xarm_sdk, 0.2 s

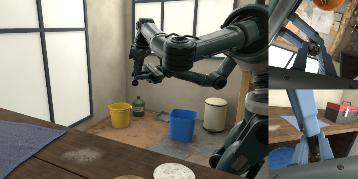R 488 232 164, 49 87 -1, 81 -45 38, 20. L 475 237 192, 30 -24 -92, 9 97 -23, 21. Camera 11 1098 382, 47 -84 -28, -87 -49 -1
right.set_servo_cartesian([488.0, 231.8, 164.2, 91.7, -67.7, 148.9])
right.set_gripper_position(151)
left.set_servo_cartesian([474.7, 236.7, 192.1, -166.2, 18.5, 178.9])
left.set_gripper_position(162)

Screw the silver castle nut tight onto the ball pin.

right.set_servo_cartesian([487.2, 231.2, 165.0, 91.3, -67.8, 149.3])
right.set_gripper_position(1)
left.set_servo_cartesian([475.3, 237.1, 192.1, -170.2, 20.7, 167.7])
left.set_gripper_position(242)
